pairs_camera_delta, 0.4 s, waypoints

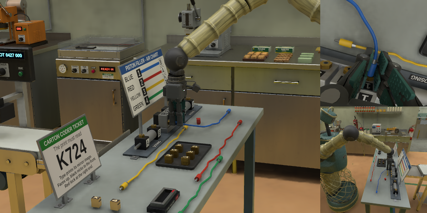R 64 51 1882, 3 96 28, -36 27 -89, 13. Camera 617, -3 -96 -27

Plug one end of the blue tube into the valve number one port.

position x=+1 y=-1 z=-1 rotation rx=-0.1 ry=+0.0 rz=-0.1 grip=+15
